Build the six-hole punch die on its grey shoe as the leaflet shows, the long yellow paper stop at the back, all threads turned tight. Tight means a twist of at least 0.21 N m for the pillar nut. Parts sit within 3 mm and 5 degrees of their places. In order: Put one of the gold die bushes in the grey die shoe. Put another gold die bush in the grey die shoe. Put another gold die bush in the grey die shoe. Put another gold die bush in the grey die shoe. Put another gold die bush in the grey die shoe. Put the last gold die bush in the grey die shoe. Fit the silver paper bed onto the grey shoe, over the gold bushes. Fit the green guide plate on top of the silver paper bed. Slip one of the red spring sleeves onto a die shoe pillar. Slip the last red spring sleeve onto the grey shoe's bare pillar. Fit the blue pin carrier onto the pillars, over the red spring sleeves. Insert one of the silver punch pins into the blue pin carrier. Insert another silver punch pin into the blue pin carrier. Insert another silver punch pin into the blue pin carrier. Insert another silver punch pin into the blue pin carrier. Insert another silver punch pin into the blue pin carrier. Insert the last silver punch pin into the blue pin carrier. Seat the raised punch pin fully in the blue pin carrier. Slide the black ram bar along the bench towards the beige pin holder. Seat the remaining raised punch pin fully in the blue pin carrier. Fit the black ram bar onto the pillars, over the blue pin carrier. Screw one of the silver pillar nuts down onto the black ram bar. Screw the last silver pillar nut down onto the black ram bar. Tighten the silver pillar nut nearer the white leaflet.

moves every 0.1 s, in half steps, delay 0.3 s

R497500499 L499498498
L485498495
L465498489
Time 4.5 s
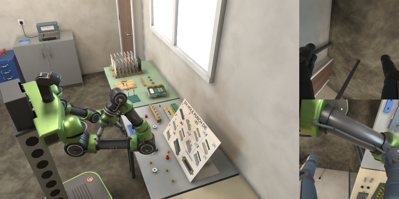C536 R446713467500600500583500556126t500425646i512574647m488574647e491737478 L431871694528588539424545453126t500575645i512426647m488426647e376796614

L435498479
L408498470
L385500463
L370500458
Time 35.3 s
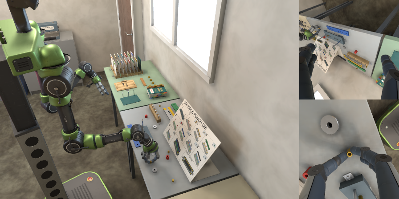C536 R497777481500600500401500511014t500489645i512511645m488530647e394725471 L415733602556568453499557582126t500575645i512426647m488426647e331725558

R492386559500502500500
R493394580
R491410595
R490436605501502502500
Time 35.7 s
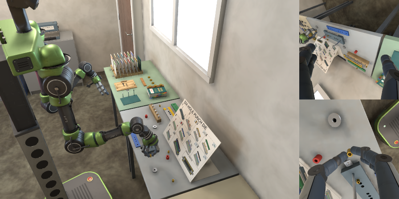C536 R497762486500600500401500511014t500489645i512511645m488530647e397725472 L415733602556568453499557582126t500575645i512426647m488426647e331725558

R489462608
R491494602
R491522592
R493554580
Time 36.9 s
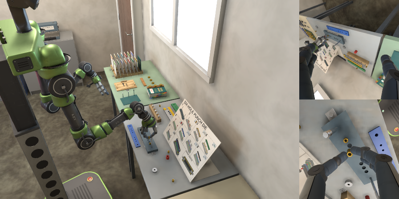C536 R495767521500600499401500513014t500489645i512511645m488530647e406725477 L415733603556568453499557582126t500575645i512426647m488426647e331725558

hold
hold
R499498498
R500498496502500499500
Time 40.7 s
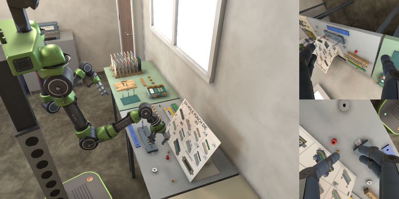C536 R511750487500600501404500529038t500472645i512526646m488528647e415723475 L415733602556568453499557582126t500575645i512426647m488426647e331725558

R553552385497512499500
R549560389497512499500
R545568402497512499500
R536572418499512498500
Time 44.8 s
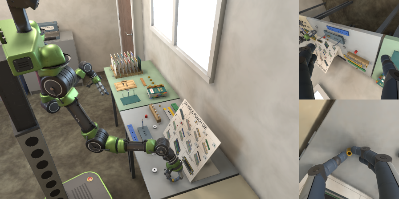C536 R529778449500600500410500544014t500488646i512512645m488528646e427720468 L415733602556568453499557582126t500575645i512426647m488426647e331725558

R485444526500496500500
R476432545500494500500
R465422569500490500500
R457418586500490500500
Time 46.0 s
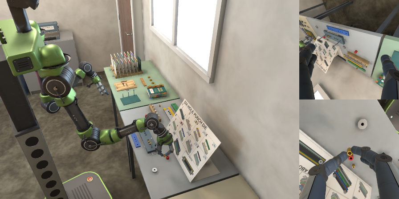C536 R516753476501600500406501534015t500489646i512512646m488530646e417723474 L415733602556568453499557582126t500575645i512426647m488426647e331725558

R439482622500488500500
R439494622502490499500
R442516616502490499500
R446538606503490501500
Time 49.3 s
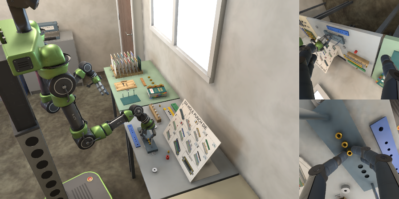C536 R493774526500600500401500513016t500489646i512512646m488531646e406725478 L415733603556568453499557582126t500575645i512426647m488426647e331725558

R499456498t500495500i500505500m500505500
R499426494500502500500t500484500i500512501m500509500
R498404485m500506500
R497396469m500502500
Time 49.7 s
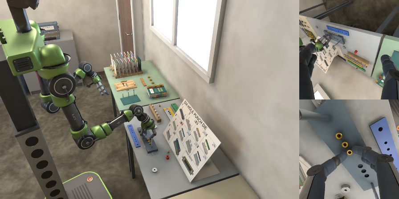C536 R493773526500600500401500513020t500487646i512515646m488533646e406725478 L415733603556568453499557582126t500575645i512426647m488426647e331725558

R495400451501502502500i500504500m500497500
R494416430t500499500m500494500
R493436413500504500500m500493500
R492462392i500501500m500493500
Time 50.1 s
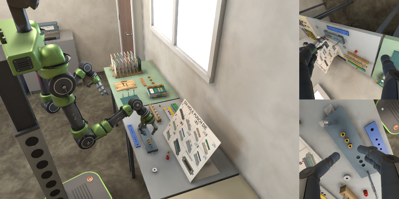C536 R493758523501600500401501514043t500472646i512525647m488539646e406725478 L415733603556568453499557582126t500575645i512426647m488426647e331725558

R490484377m500493500
R490506370498502501500
R489522368
R489538373500504500500m500498500
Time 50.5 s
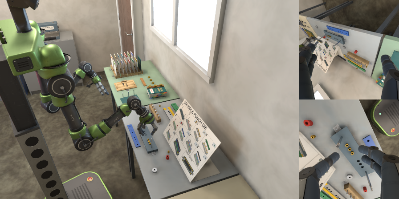C536 R492749509500600500401500515040t500472646i512527647m488532647e404725476 L415733603556568453499557582126t500575645i512426647m488426647e331725558

R490550377
R490560389
R492562404499502498500
R493558429
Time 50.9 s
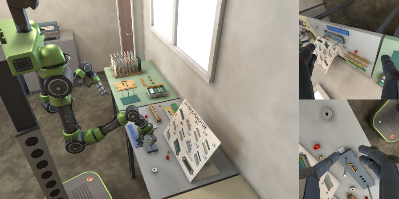C536 R491752488500600500401500517038t500472646i512527647m488528647e396725471 L415733602556568453499557582126t500575645i512426647m488426647e331725558

R495550451499502498500
R496532474
R497516488500502500500
hold
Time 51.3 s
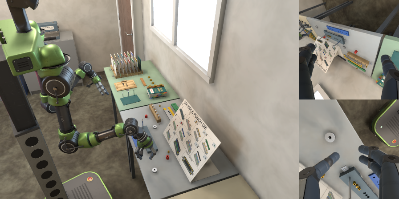C536 R490762473500600500402500518038t500472646i512527647m488527647e389725471 L415733602556568453499557582126t500575645i512426647m488426647e331725558

hold
hold
B501500499
B507500493
B519499482
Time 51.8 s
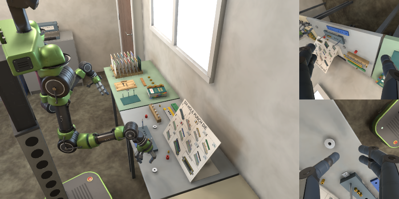C536 R490765471500600501402500519038t500472646i512527647m488527647e387725472 L415733603556568453499557582126t500575645i512426647m488426647e331725559

B532497469
B543495459
B549495452
B552495449
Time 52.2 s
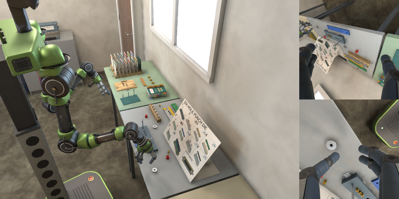C536 R491765469501600501402501521038t500472646i512527647m488527647e389725473 L419733602556568452501557582126t500575645i512426647m488426647e335725561

B551494450
B546495455
B537496463
B525498474
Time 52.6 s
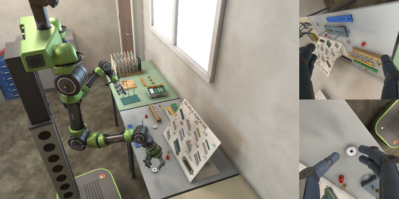C536 R506765458500600500407500536038t500472646i512527647m488527647e406725477 L456734601547568444513557581126t500575645i512426647m488426647e368725574

B512499487
hold
hold
R496498500
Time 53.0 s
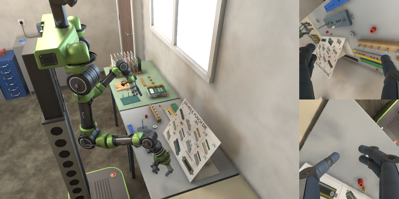C536 R513766450500600500411500545038t500472646i512527647m488527647e413725478 L477734597541568440521557579126t500575645i512426647m488426647e383725577

hold
hold
hold
hold
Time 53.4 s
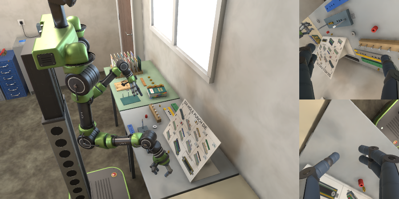C536 R511765449501600500411500545038t500472646i512527647m488527647e414725478 L476733596541568439522557579126t500575645i512426647m488426647e384725577

hold
hold
hold
hold
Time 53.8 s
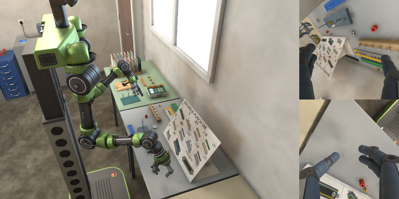C536 R513766449500600500411500545038t500472646i512527647m488527647e414725478 L477733596541568439521557579126t500575645i512426647m488426647e384725577

hold
L505492504504502500500t500494500i500506500m500506500
L512486509510506501500t500488500i500512500m500512500
L529488520519510500500t500488500i500512500m500512500
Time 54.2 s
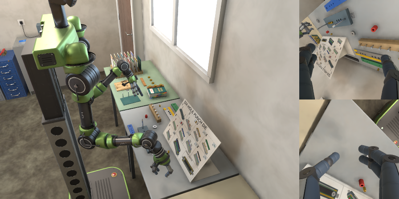C536 R512765449500600500411500545038t500472646i512527647m488527647e414725478 L477733596541568439521557579126t500575645i512426647m488426647e384725577

L545498531524514501500t500489500i500511500m500511500
L563514541532518502500t500489500i500511500m500511500
L572526547535522504500t500489500i500511500m500511500
L574536548538524505500t500489500i500511500m500511500
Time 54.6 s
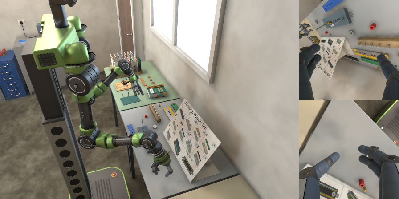C536 R512765449500600500411500545038t500472646i512527647m488527647e414725478 L479732598539571442523554581111t500565646i512436647m488436647e387725579

L574542548539524506500t500489500i500511500m500511500
L573548546539526506500t500489500i500511500m500511500
L571552546539526506500t500489500i500511500m500511500
L568556545538528507500t500489500i500512500m500512500
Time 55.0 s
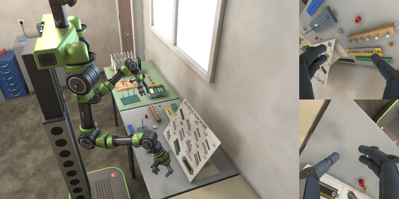C536 R512765449500600500411500545038t500472646i512527647m488527647e414725478 L490736605532581451532539586087t500552646i512449647m488449647e398725585

L566562542538528507500t500489500i500512500m500512500
L563566541537530510500t500488500i500512500m500512500
L558570537535530511500t500492498i500506499m500506499
L553576533533530512500t500497500i500503500m500503500
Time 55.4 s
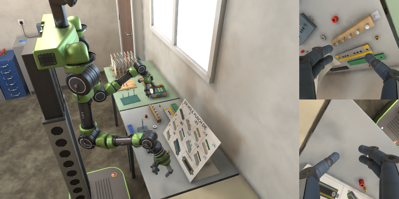C536 R512765449500600500411500545038t500472646i512527647m488527647e414725478 L503746614521592467546520587058t500538646i512463647m488463647e409723588

L548580529532530513500t500494499i500505499m500505499
L540582522532528513500t500486497i500511498m500511498
L529578517529526513500t500497499i500503499m500503499
L518566510523522511500t500503501i500498501m500498501
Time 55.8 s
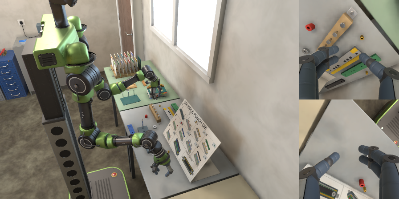C536 R512765449500600500411500545038t500472646i512527647m488527647e414725478 L511756619512598481557509581040t500529645i512471646m488471646e415721589

L508550505517516508500t500508502
L502530503509510504500
hold
hold
